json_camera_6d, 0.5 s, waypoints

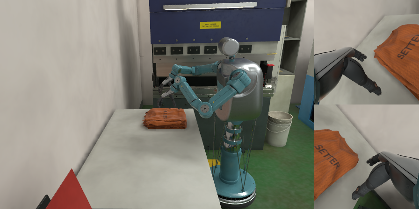R 85 -111 2046, 7 93 35, -99 11 -8, 96, tips 15 -12 123, 21 105 125, 4 106 125. L 75 11 1714, 7 94 34, 98 0 -19, 96, tips 15 12 123, 21 -106 124, 4 -106 125. Base. Camera 811, -3 -94 -34
{"right": {"position": [0.085, -0.111, 2.046], "rotation": [0.111, 0.339, -0.934, -0.991, 0.107, -0.079], "gripper": 0.096, "thumb": [0.015, -0.012, 0.123], "index": [0.021, 0.105, 0.125], "middle": [0.004, 0.106, 0.125]}, "left": {"position": [0.075, 0.011, 1.714], "rotation": [0.176, -0.345, 0.922, 0.982, -0.004, -0.189], "gripper": 0.096, "thumb": [0.015, 0.012, 0.123], "index": [0.021, -0.106, 0.124], "middle": [0.004, -0.106, 0.125]}, "base": [0.000, 0.000, 0.000]}

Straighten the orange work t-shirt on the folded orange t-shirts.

{"right": {"position": [0.124, -0.152, 2.018], "rotation": [0.184, 0.334, -0.924, -0.975, 0.182, -0.129], "gripper": 0.096, "thumb": [0.015, -0.012, 0.123], "index": [0.021, 0.107, 0.124], "middle": [0.004, 0.106, 0.125]}, "left": {"position": [0.114, -0.039, 1.709], "rotation": [0.240, -0.339, 0.909, 0.963, -0.033, -0.267], "gripper": 0.096, "thumb": [0.015, 0.012, 0.123], "index": [0.021, -0.106, 0.125], "middle": [0.004, -0.106, 0.125]}, "base": [0.000, 0.000, 0.000]}
